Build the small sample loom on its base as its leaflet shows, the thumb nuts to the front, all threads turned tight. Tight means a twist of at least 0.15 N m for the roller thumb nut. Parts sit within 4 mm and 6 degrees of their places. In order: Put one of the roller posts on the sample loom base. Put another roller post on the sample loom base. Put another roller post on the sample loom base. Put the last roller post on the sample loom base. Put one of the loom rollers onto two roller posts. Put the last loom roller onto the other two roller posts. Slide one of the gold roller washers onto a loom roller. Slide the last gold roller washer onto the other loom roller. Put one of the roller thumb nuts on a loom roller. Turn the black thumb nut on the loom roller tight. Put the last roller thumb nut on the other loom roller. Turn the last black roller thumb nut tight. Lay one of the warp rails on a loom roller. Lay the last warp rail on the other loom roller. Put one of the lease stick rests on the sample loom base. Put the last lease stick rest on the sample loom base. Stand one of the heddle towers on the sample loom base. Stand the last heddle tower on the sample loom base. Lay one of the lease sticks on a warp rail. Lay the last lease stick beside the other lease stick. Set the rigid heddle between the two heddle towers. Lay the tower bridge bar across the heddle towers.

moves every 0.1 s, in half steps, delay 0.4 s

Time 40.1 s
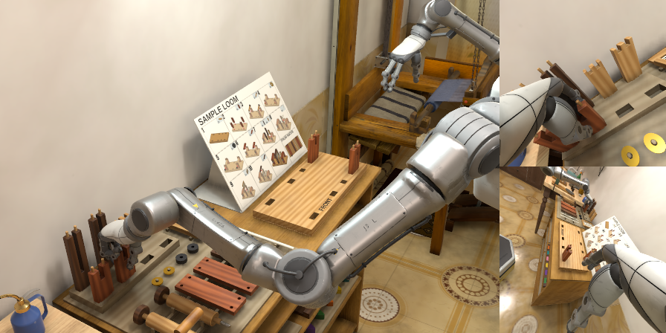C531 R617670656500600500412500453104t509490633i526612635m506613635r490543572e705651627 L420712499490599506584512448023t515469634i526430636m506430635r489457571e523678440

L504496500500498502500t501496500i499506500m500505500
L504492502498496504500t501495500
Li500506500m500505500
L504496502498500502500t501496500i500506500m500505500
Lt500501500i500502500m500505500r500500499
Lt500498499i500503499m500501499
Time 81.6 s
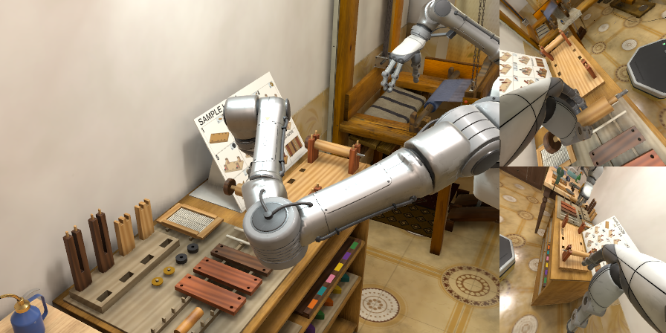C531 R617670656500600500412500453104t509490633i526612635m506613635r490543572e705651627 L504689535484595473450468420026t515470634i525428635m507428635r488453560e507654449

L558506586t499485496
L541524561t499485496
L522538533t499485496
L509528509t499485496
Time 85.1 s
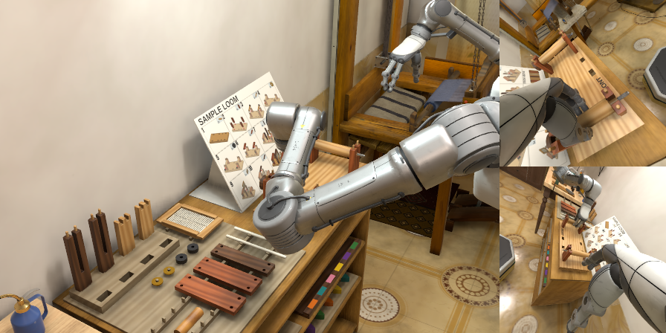C531 R617670656500600499412500453104t509490633i526612635m506613635r490543572e705651627 L524705567481595476451470419031t515473634i525425635m507425635r488453560e513669476

L417488435508478497500t500501500r501503507
L414498433508476497500r501501506
L414502433508478497500r500500504
L414502433508478497500
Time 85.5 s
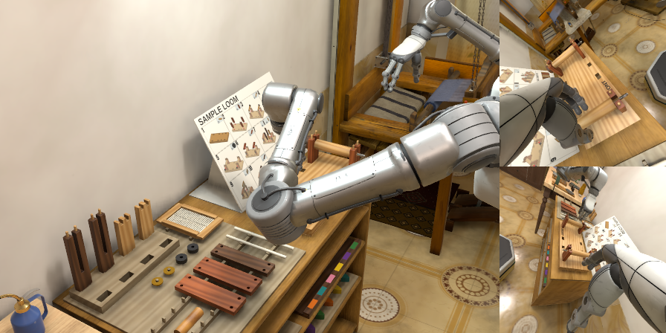C531 R617670657500600499412500453104t509490633i526612635m506613635r490543572e705651627 L517693562483596478455472415038t514476634i525422635m507422635r489455564e509663470

L414502433510478497500
L414502433510478499500r500500501
L414502433508476499500e513494445
L416502433508476499500e512494453
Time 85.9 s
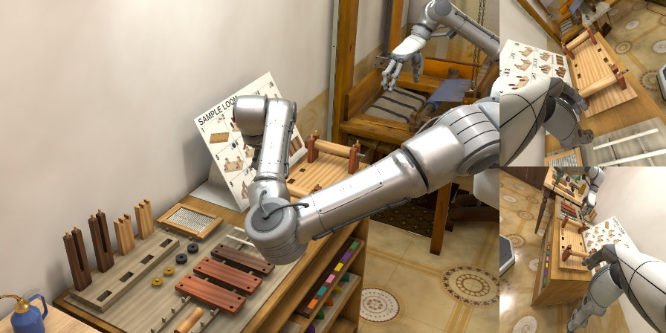C531 R617670656500600499412500453104t509490633i526612635m506613635r490543572e705651627 L501693550489598481468478408039t514477634i525422635m507422635r489457570e509662456

L416502433508478497500e511494457
L416502431508478499500e511494463
L418506433508478499500
L417514435508478499500
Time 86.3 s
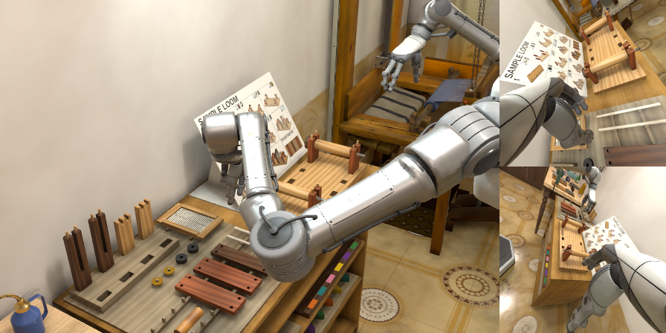C531 R617670656500600499412500453104t509490633i526612635m506613635r490543572e705651627 L480694534494599488486487402039t514477634i525422635m507422635r489457571e512659438

L421528438508478499500
L427544443508480499500
L436562448506482499500
L447572457506486501500
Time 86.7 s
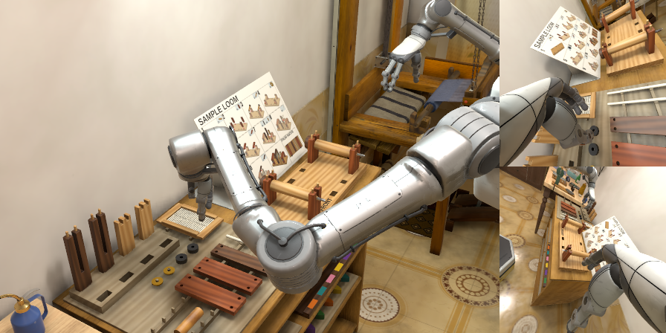C531 R617670656500600500412500453104t509490633i526612635m506613635r490543572e705651627 L462696520498600494501494400039t514477634i525422635m507422635r489456571e515658431

L462568469504490500500
L476554479502492502500
L491528491
L500508498
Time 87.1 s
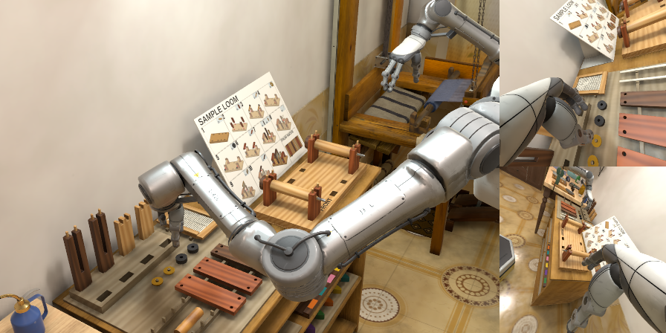C531 R617670656500600500412500453104t509490633i526612635m506613635r490543572e705651627 L448708510500600499515499401039t514477634i525422635m507422635r489456571e517662430

hold
L504498500500500500500
hold
L502500500t500499500m500502500
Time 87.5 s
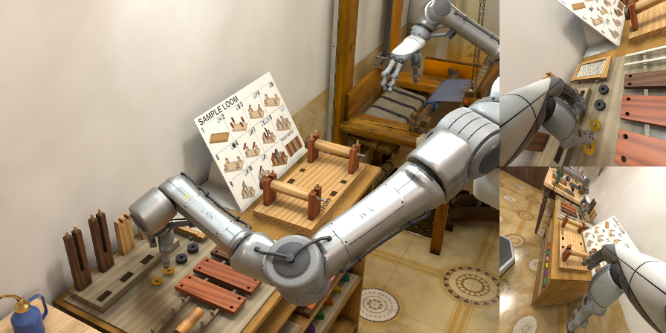C531 R617670656500600500412500453104t509490633i526612635m506613635r490543572e705651627 L444716507500600500518500402039t514477634i525422635m507422635r489456571e518665431

L504512502i500499500m500501500
L504528502t500495499i500501500m500502499r500500499
L504538502t500499500i500500501m500501500r499500500
L502536500t500501500m500500501r499500500
L502530500t500496500i500502500m500503500r500500499
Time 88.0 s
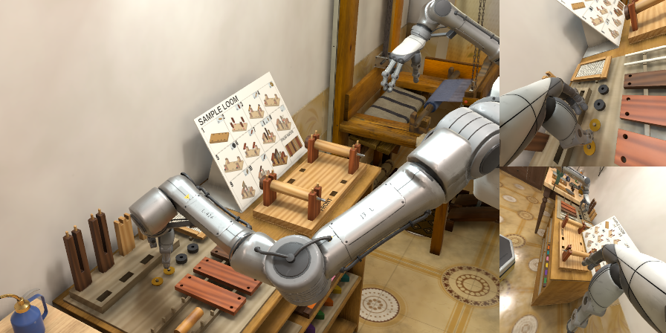C531 R617670656500600500412500453104t509490633i526612635m506613635r490543572e705651627 L444716507500600500518500402038t514477634i525422635m507423635r489456571e518665432

L502522498t500500501m500501500r501500500
L504512499t500498500i500503499m500502499
Lt500501500i500501500m500499500
hold
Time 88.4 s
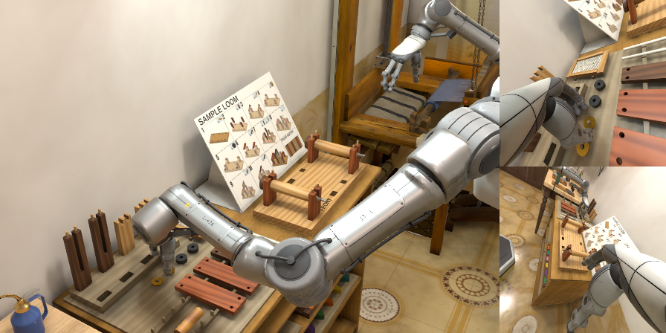C531 R617670656500600500412500453104t509490633i526612635m506613635r490543572e705651627 L444724507500600500518500402037t514475634i525422636m507423636r488457571e519669434

hold
L502496500t500499500i500501500m500501500
L502494498t501497500i500504500m500504500
hold
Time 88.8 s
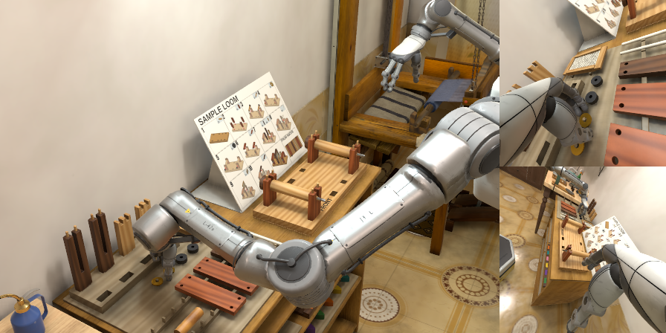C531 R617670656500600500412500453104t509490633i526612635m506613635r490543572e705651627 L444727507500600500518500402033t515474634i525425635m507425635r490457571e519669435

Lt500497500i500504500m500504500
Lt500497500i500505500m500504500
Lm500504500
Lt500497500i500505500m500504500
Lt500502500i500499500m500502500
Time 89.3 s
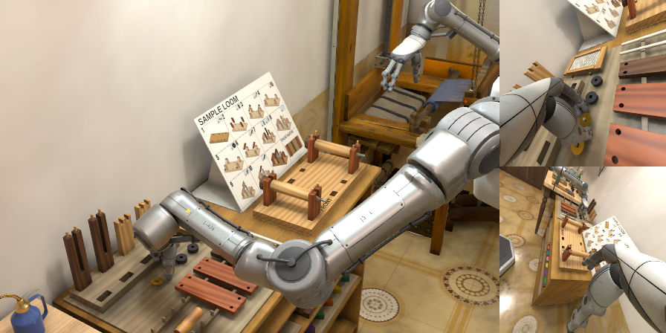C531 R617670656500600500412500453104t509490633i526612635m506613635r490543572e705651627 L444727507500600500518500402026t515471634i525428635m507428635r490457571e519669434

Lt500496499i500502499
Lt501493498i499503499m500502499r500500497
Lt501493499m500501499
Lt500496499r500500497
L502488500i500503499r500500497
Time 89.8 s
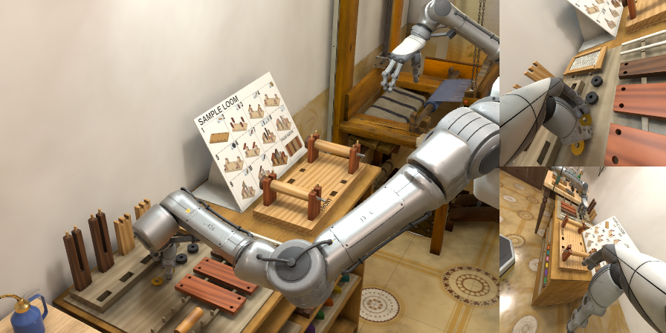C531 R617670656500600500412500453104t509490633i526612635m506613635r490543572e705651627 L444727507500600500518500402023t515471634i526431635m507432635r490457571e519669434

L502478500t500496499m500502499r500500497
L508460503t500496499r500499497
L515446508
L528426516
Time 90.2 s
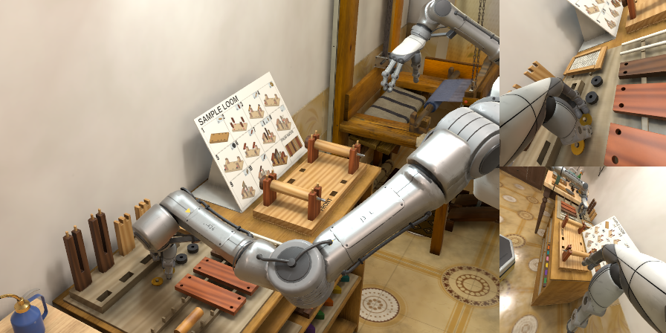C531 R617670656500600500412500453104t509490633i526612635m506613635r490543572e705651627 L444726507500600500518500402021t515469634i525431635m507432635r490456568e519669434

L543416526500502502500t500495499r500499499
L564428540500502504500t500494499
L580448552501504506500t500493499m500502500r499499498
L590464557501504506500t500494499
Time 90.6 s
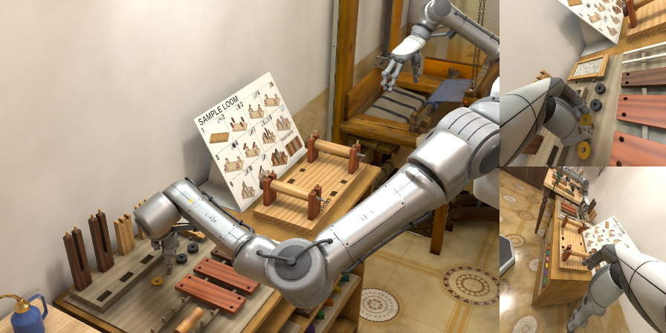C531 R617670656500600500412500453104t509490633i526612635m506613635r490543572e705651627 L447715509500600500518500402021t515469634i526432635m507432635r490456565e519666431

L591470560501506508500i499504499
L593474560501506508500t500494499m500503499r500500499
L591472560501506508500e504524519
L593472560501506508500
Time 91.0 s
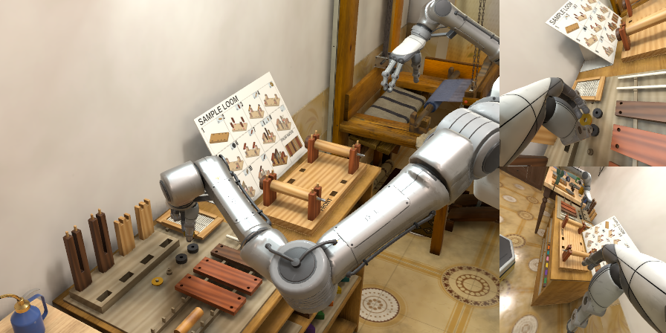C531 R617670656500600499412500453104t509490633i526612635m506613635r490543572e705651627 L462703519495600500516501401021t515469634i526431635m507432635r489454563e520664426

L593472560501504508500
L592474558501504508500t500497499i500502500m500502500
L591474560501506508500t500498499i500502500
L591474560501506508500t500502501i501499501m500501501r500502509
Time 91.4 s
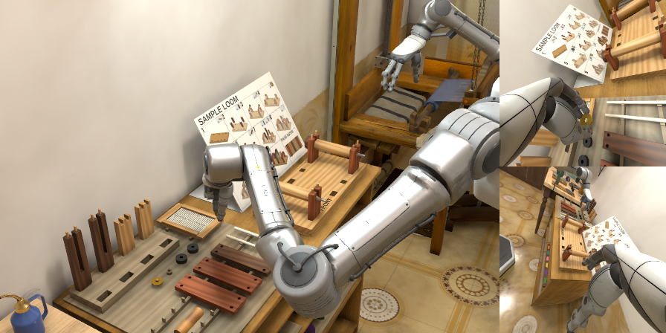C531 R617670656500600500412500453104t509490633i526612635m506613635r490543572e705651627 L481698532488599500512502401014t516465633i525435634m507434634r489454562e521669428

L594476558501506510500t500501502i501502501m500503501e496528566
L594480556500510516500m500504501e499530572
L598484555500512520500t500497501i500504500m500505500
L581490542502512520500t501495500i500505500m500505500
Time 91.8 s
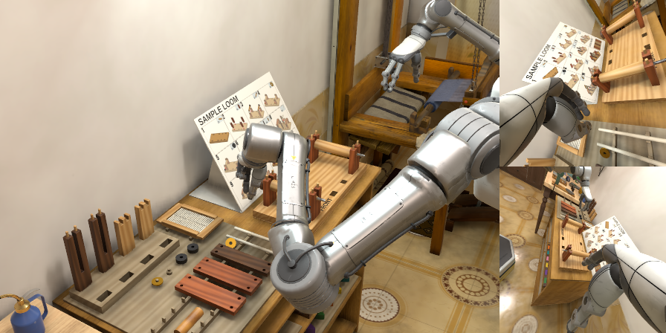C531 R617670656500600500412500453104t509490633i526612635m506613635r490543572e705651627 L498693543482598501509503400009t517462632i525437634m507436634r489454562e521672434

L544494522501508512500t501494500i500505500m500506500
L512498503t501495500i500505500
Lt501495500i500504500
L500498498500500500500t500499500i499501500m500501499
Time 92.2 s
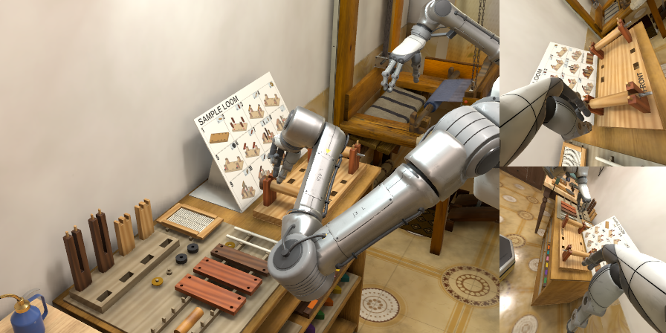C531 R617670656500600499412500453104t509490633i526612635m506613635r490543572e705651627 L518689556468595503501504400005t517461635i526439635m507441635r489456571e521679451

Lt499503500i500495501m500502498
Lt497516502i500481503m498509488
Lt495531502i498463503m498514469
Lt493539500i492456499m500508454
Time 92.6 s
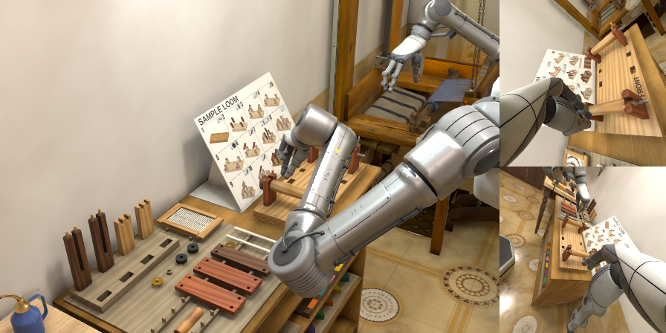C531 R617670656500600500412500453104t509490633i526612635m506613635r490543572e705651627 L520689557466594503500503400000t517456635i526444636m507445636r489456571e521679453

Lt494538497i492465497m501500462
Li493478495m501496479
Lt498513497
Lt499505499m500498496
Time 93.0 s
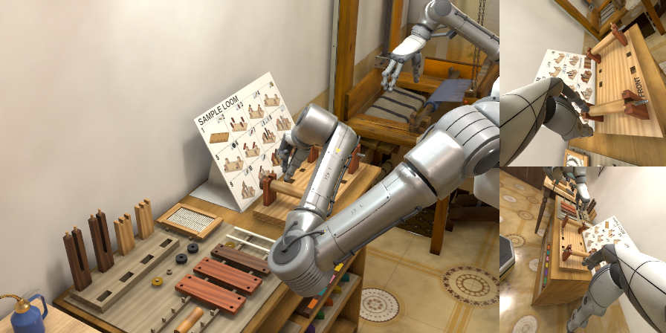C531 R617670656500600499412500453104t509490633i526612635m506613635r490543572e705651627 L520689557466594503500503400033t513484637i524410639m506459604r489456571e521679453

Lm500498497
hold
Li499504501
L491502493502506496500t501496500i500509501
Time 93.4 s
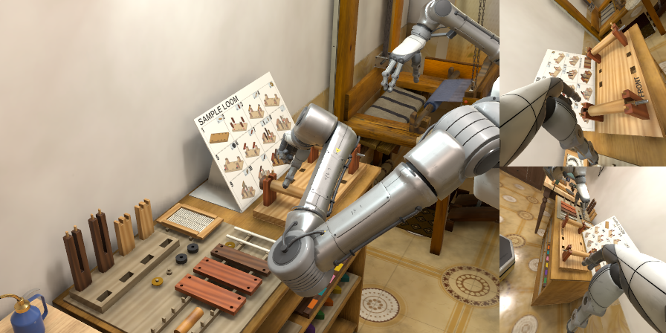C531 R617670656500600499412500453104t509490633i526612635m506613635r490543572e705651627 L520689557466594503500503400071t509509633i517388634m507455583r489456571e520679453

L474508485503512492500t501493501i500512501
L457514474504518486500t501491500i500512500
L445518469506524483500t502490500i500510498
L440518466508528481500t502490500i500508498
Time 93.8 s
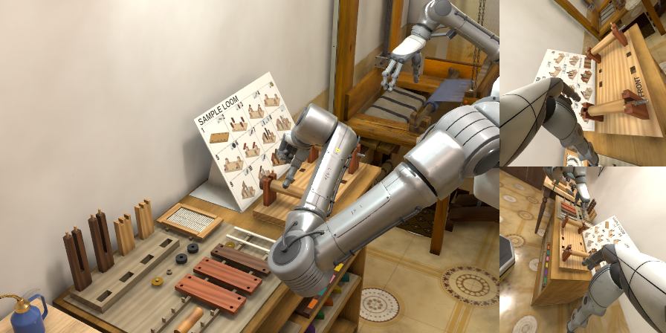C531 R617670656500600499412500453104t509490633i526612635m506613635r490543572e705651627 L519689557467594504498504400070t509508633i516392635m507453581r489456571e520679451

L438518466509528479500t502490497i500505497
L437522468507526479500t501495499i500503499e490462465
L439528470506526481500t500499500i500500499e492474485
L443538471506526483500t501498497i500501498e494488499
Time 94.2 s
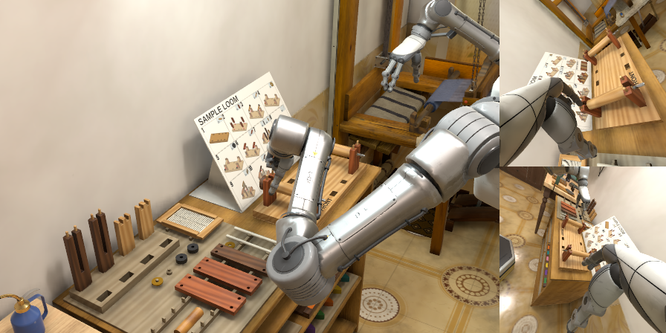C531 R617670656500600499412500453104t509490633i526612635m506613635r490543572e705651627 L509693552479597512482508402050t511496634i516407634m507453581r489456571e519671438

L445546471506524483500t500495499i500503500m500500499
L453556474506522485500t500499499i500500499
L458562479504518486500t500500499
L468558484503516488500t500500498i500499499
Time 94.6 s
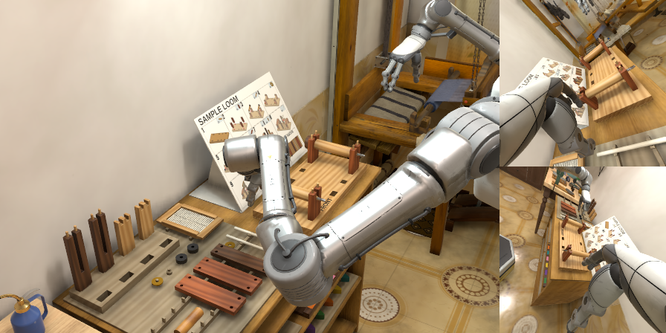C531 R617670656500600500412500453104t509490633i526612635m506613635r490543572e705651627 L497700546496598519465517408044t512491633i516409632m507453581r489456571e517665432

L475550487503512492500t500500498m500500501
L487532490500508496500t500500499
L497512496
hold
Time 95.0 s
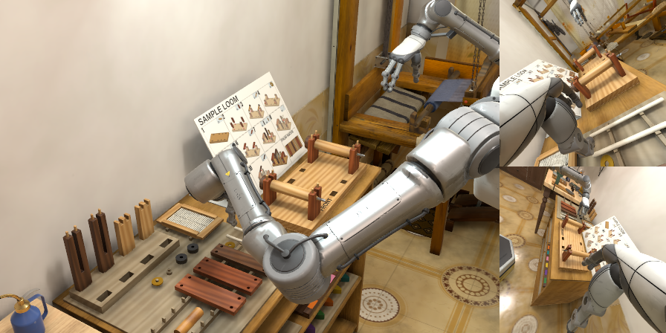C531 R617670656500600500412500453104t509490633i526612635m506613635r490543572e705651627 L489711542509597522456524414041t512489631i516410631m507453580r489456571e517667436

hold
L504514502489500507500
L507534507478502513500
L507538509476502515500
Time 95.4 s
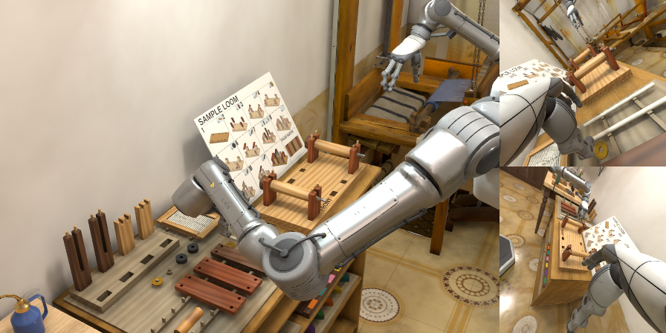C531 R617670656500600500412500453104t509490633i526612635m506613635r490543572e705651627 L486717540513596523452526416041t513489629i516410631m507453581r489456571e517670441

L505532505482500512500
L506522503491500507500
L504514500
L502508500
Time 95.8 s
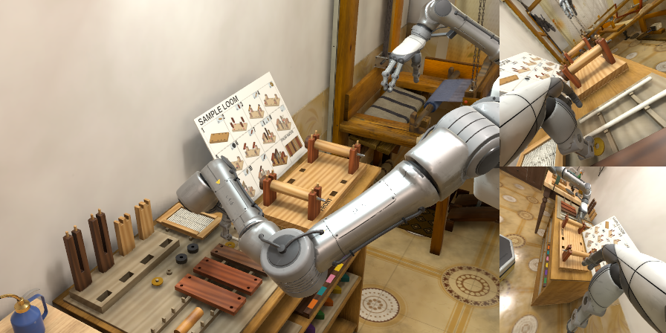C531 R617670656500600500412500453104t509490633i526612635m506613635r490543572e705651627 L486722541508599513450515415041t513489629i516410631m507453581r489456571e517670442

hold
hold
L500504500
L496504501
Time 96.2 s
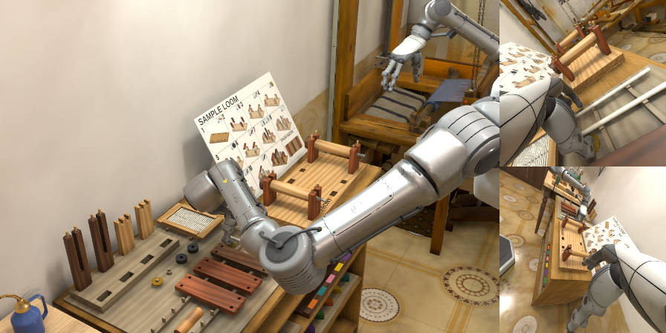C531 R617670656500600500412500453104t509490633i526612635m506613635r490543572e705651627 L487727541504600507450508414041t513488629i516410631m507453581r489456571e516670445

L491502505
L485502510t500500501
L480502514
L478502513t500501501
L478502513
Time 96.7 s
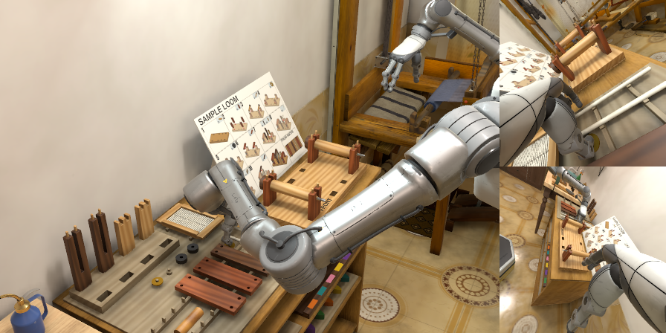C531 R617670656500600500412500453104t509490633i526612635m506613635r490543572e705651627 L486727542503600506450507414040t513488629i516410631m507453581r489456571e516670446

L480502512
L481504510t500502501
L487504506t500502501
L494502503t500503501
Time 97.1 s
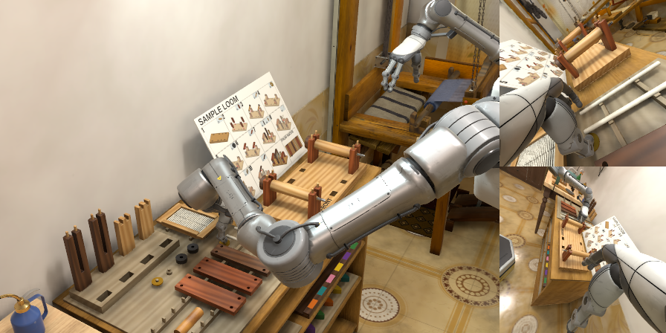C531 R617670656500600500412500453104t509490633i526612635m506613635r490543572e705651627 L482727545503600506450507414039t513487629i516410631m507453581r489456571e515670452

hold
L498498498
L499488496t500503500
L499480494
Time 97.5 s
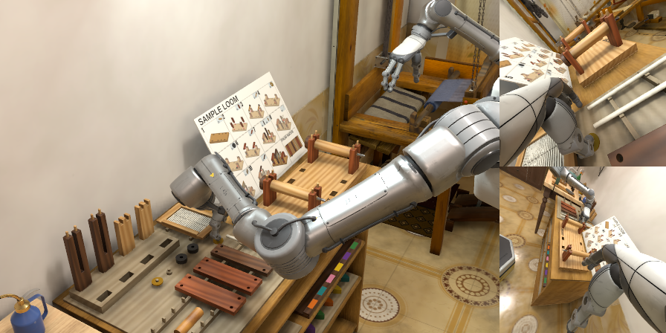C531 R617670656500600500412500453104t509490633i526612635m506613635r490543572e705651627 L478727547503600506450507414039t513487630i516410631m507453581r489456571e514669455

L501482494t500500499
hold
Lt500498500
Lt500499500
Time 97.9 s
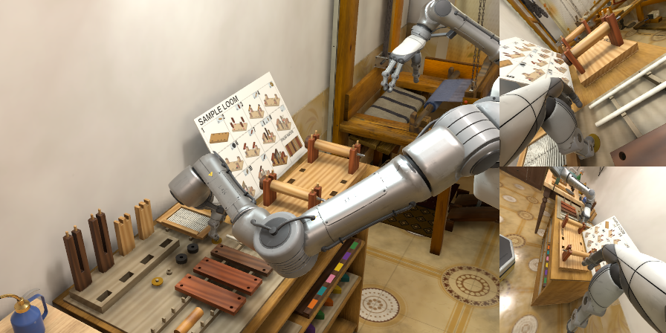C531 R617670656500600499412500453104t509490633i526612635m506613635r490543572e705651627 L477726547503600506450507414042t512490630i516410631m507453581r489456571e513669454

Lt501497498i500502498
L497500494498498502500t502495494i500505494
L492500485t502492493i500508493
L490500483496498501500t502491495i500505495
L488502482496496501500t500498498i500505498
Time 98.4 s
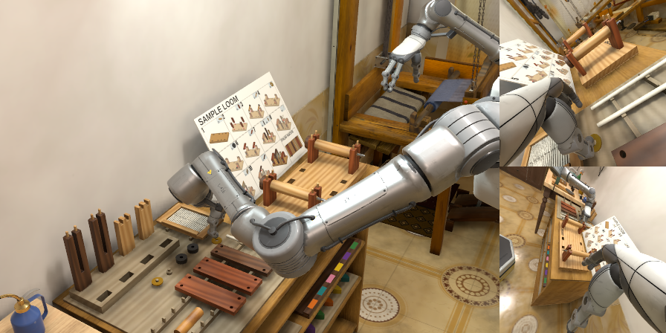C531 R617670656500600499412500453104t509490633i526612635m506613635r490543572e705651627 L477724546504600507450508414041t513488629i516410631m507453581r489456571e513668454

L488502482496496503500i500504499
L490502483496496503500t500502500i500504500
L490500485496498503500t500499500
L492500485496498501500t501496500
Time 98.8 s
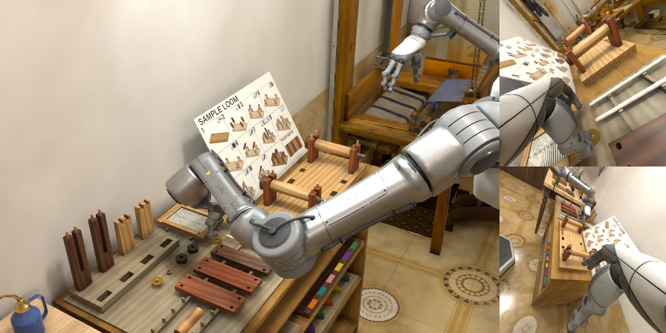C531 R617670656500600500412500453104t509490633i526612635m506613635r490543572e705651627 L475725543503600504451505413028t515479622i517418624m507453581r489456571e513667453

L495500489496498501500t500500501
Lt500498500i501504499m500500498r500500499
Li500500499m500500499r500500501
Lt500500499i500501499
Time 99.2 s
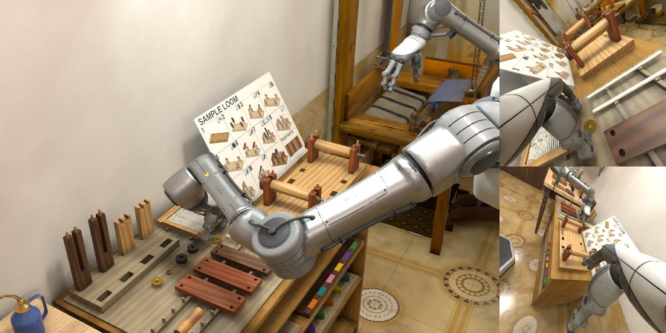C531 R617670656500600500412500453104t509490633i526612635m506613635r490543572e705651627 L472725540501600501453501412027t515481622i517422624m507453581r489456571e513666452

Lt500498500i499498501m500500501
L504502502i500499501
L504510502502500500500t500498500
L504514502
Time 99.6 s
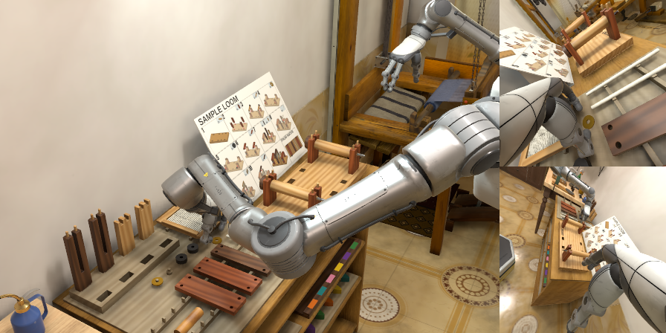C531 R617670656500600500412500453104t509490633i526612635m506613635r490543572e705651627 L472726539500600500454500411024t515478622i517423623m507453579r489456571e512666451

L502512500
L502510498
L502506498
hold
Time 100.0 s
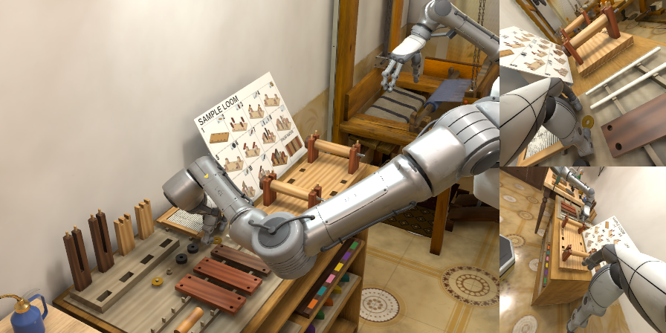C531 R617670656500600500412500453104t509490633i526612635m506613635r490543572e705651627 L472728539500600501454501411023t515477622i517422624m507453580r489456572e513667452

L502500498
hold
hold
hold
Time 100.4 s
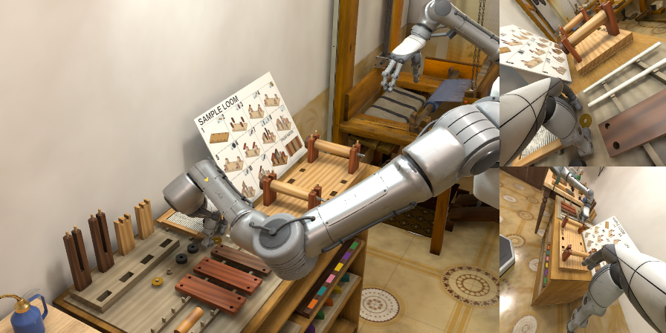C531 R617670656500600500412500453104t509490633i526612635m506613635r490543572e705651627 L472730539500600501454501411023t515477622i517422624m507453580r489456572e513668453

L502498500t500496500i500504500
Lt501495500i501505500
Lt501495500i501505500
Lt501495500i501505500
Lt501495500i500505500
Lt501495500i500505500
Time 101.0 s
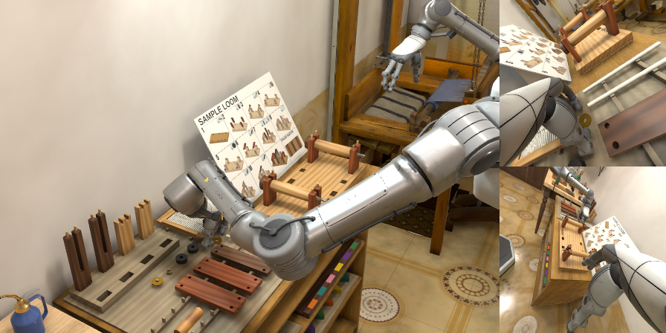C531 R617670656500600500412500453104t509490633i526612635m506613635r490543572e705651627 L472730539500600501454501411021t515475622i517424624m507453580r489456572e513668453

Lt501495500i500505500
Lt501495500i501505500
Lt500499500i500501500
Lt500496498i500504498m500500499r500500498
